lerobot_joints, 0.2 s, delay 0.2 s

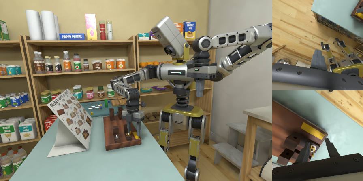R joints 76 28 -86 89 -102 87 -123, 472 -100 68, 1 0 -100, -7 100 0, 46. L joints 141 45 -125 112 -57 83 26, 380 200 287, 0 0 -100, -48 -88 0, 0. Torso joints 462. Base. Camera 1028 322 439, -80 -57 -20, -57 82 -4
{"right_j1.pos": 76.4, "right_j2.pos": 27.7, "right_j3.pos": -85.7, "right_j4.pos": 89.1, "right_j5.pos": -102.3, "right_j6.pos": 87.5, "right_j7.pos": -123.0, "right_grip.pos": 42, "left_j1.pos": 141.1, "left_j2.pos": 45.3, "left_j3.pos": -125.0, "left_j4.pos": 112.4, "left_j5.pos": -57.0, "left_j6.pos": 83.1, "left_j7.pos": 25.7, "left_grip.pos": 0, "t1.pos": 461.9, "forward.pos": 0.0, "left.pos": 0.0, "turn_left.pos": 0.0}

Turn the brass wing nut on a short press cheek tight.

{"right_j1.pos": 76.8, "right_j2.pos": 22.2, "right_j3.pos": -85.8, "right_j4.pos": 82.6, "right_j5.pos": -101.9, "right_j6.pos": 87.4, "right_j7.pos": -124.1, "right_grip.pos": 42, "left_j1.pos": 141.1, "left_j2.pos": 45.3, "left_j3.pos": -125.0, "left_j4.pos": 112.3, "left_j5.pos": -57.0, "left_j6.pos": 83.1, "left_j7.pos": 25.7, "left_grip.pos": 0, "t1.pos": 461.9, "forward.pos": 0.0, "left.pos": 0.1, "turn_left.pos": 0.0}
